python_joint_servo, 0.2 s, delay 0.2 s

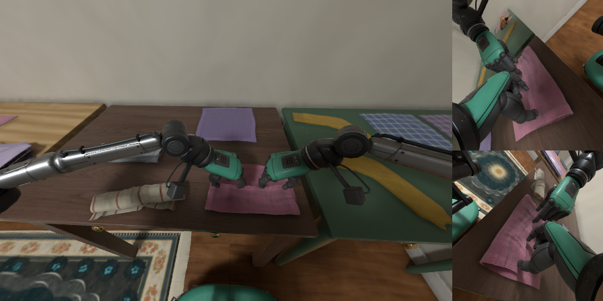R joints 89 67 -86 123 97 -52 -42, 434 -120 799, 13 -1 -99, 2 100 -1, 32, tips 15 14 124, 15 79 125, 7 43 74, -10 40 66, -21 39 60. L joints 83 48 -80 120 83 -54 -24, 431 14 800, 13 -1 -99, 0 100 -1, 32, tips 15 -14 124, 15 -79 125, 7 -43 74, -10 -41 66, -22 -39 60. Torso joints 154. Base. Head 3 32. Camera 195 5 1194, 69 4 -72, 5 -100 -1
right.servo_j([1.556, 1.167, -1.495, 2.148, 1.697, -0.901, -0.726])
right.gripper.move(0.032)
right.move_thumb(0.015, 0.014, 0.124)
right.move_index(0.015, 0.079, 0.125)
right.move_middle(0.007, 0.043, 0.074)
right.move_ring(-0.010, 0.040, 0.066)
right.move_little(-0.021, 0.039, 0.060)
left.servo_j([1.457, 0.846, -1.397, 2.101, 1.446, -0.949, -0.427])
left.gripper.move(0.032)
left.move_thumb(0.015, -0.014, 0.124)
left.move_index(0.015, -0.079, 0.125)
left.move_middle(0.007, -0.043, 0.074)
left.move_ring(-0.010, -0.041, 0.066)
left.move_little(-0.022, -0.039, 0.060)
torso.move(0.154)
base.move(0.000, 0.000, 0.000)
head.move(0.052, 0.557)

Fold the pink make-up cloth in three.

right.servo_j([1.551, 1.130, -1.486, 2.078, 1.770, -0.945, -0.757])
right.move_thumb(0.015, 0.015, 0.124)
right.move_middle(0.006, 0.044, 0.074)
left.servo_j([1.454, 0.814, -1.386, 2.029, 1.527, -0.978, -0.473])
left.move_thumb(0.015, -0.015, 0.124)
left.move_ring(-0.010, -0.041, 0.065)
left.move_little(-0.021, -0.039, 0.060)
